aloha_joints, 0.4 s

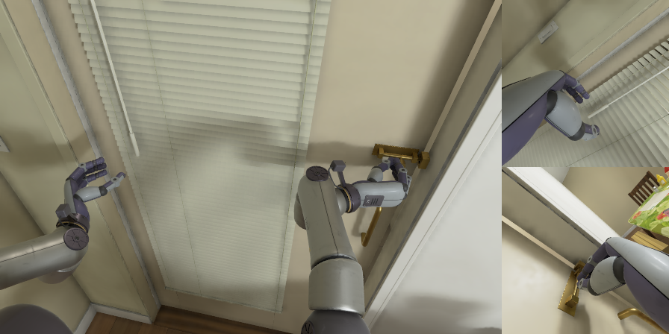R joints -24 37 65 71 -69 3, 714 -239 1242, 99 -10 -1, -10 -99 1, 0, tips 16 39 138, 22 48 135, 5 46 132, -12 56 134. L joints -2 -14 136 38 -48 40, 439 404 1191, 98 -18 0, -18 -98 0, 60, tips 16 -13 137, 26 -89 138, 5 -90 138, -15 -90 134. Camera 38 -173 1776, 66 31 -68, 43 -90 1
[-0.042, -0.252, 2.369, 0.661, -0.838, 0.693, 0.57, 0.016, -0.013, 0.137, 0.026, -0.089, 0.138, 0.005, -0.090, 0.138, -0.015, -0.090, 0.134, -0.410, 0.649, 1.133, 1.233, -1.205, 0.048, 0.00, 0.016, 0.039, 0.138, 0.022, 0.048, 0.135, 0.005, 0.046, 0.132, -0.012, 0.056, 0.134]

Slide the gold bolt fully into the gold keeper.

[-0.043, -0.253, 2.369, 0.663, -0.838, 0.691, 0.57, 0.016, -0.013, 0.137, 0.026, -0.089, 0.138, 0.005, -0.090, 0.138, -0.015, -0.090, 0.134, -0.418, 0.651, 1.132, 1.233, -1.223, 0.049, 0.27, 0.016, 0.021, 0.138, 0.025, 0.076, 0.140, 0.005, 0.076, 0.139, -0.014, 0.078, 0.135]
